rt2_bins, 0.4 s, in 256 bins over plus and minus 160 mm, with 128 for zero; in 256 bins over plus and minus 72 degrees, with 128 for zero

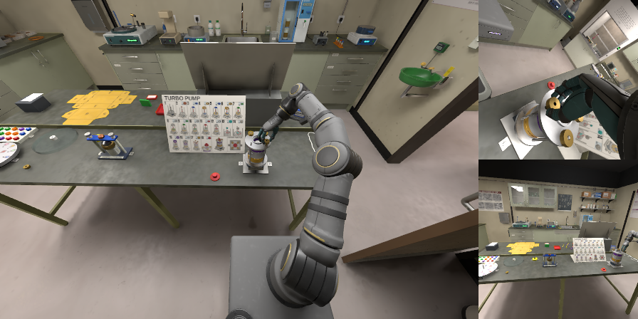R 527 38 208, -2 5 -100, -34 94 5, 21, tips 13 23 104, 21 56 105, 5 57 105. Base. Head 0 50. Camera 17 158 687, 64 0 -77, 0 -100 0

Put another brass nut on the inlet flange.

0 128 128 123 128 128 128 238 129 129 128 128 127 128 128 126 128 128 128 128 128 128
